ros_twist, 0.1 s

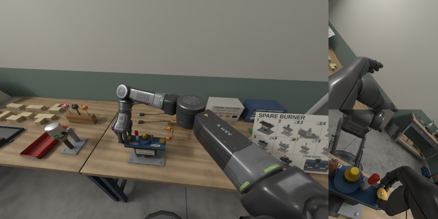R 455 62 972, -1 0 -100, -90 45 1, 19, tips 12 30 124, 24 64 125, 6 65 124, -10 40 59, -21 40 53. L 333 185 1447, 70 -70 -8, -70 -68 -19, 96, tips 15 12 123, 21 -106 124, 4 -106 125, -13 -107 122, -28 -104 102. Base. Head -15 38. Camera 84 -20 1427, 75 -21 -63, -26 -97 1

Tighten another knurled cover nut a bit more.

right_twist: {linear: {x: 0.003, y: -0.002, z: 0.000}, angular: {x: 0.02, y: -0.01, z: -0.45}}
right_gripper: {position: 0.005}
right_thumb: {thumb_x: 0.013, thumb_y: 0.001, thumb_z: 0.000}
right_index: {index_x: 0.000, index_y: 0.000, index_z: 0.000}
right_middle: {middle_x: 0.000, middle_y: 0.000, middle_z: 0.000}
right_ring: {ring_x: 0.000, ring_y: 0.000, ring_z: 0.000}
right_little: {little_x: 0.000, little_y: 0.000, little_z: 0.000}
left_twist: {linear: {x: 0.000, y: 0.000, z: 0.000}, angular: {x: 0.00, y: 0.00, z: 0.00}}
left_gripper: {position: 0.096}
left_thumb: {thumb_x: 0.000, thumb_y: 0.000, thumb_z: 0.000}
left_index: {index_x: 0.000, index_y: 0.000, index_z: 0.000}
left_middle: {middle_x: 0.000, middle_y: 0.000, middle_z: 0.000}
left_ring: {ring_x: 0.000, ring_y: 0.000, ring_z: 0.000}
left_little: {little_x: 0.000, little_y: 0.000, little_z: 0.000}
cmd_vel: {linear: {x: 0.000, y: 0.000}, angular: {z: 0.00}}
head: {pan: 0.00, tilt: 0.00}
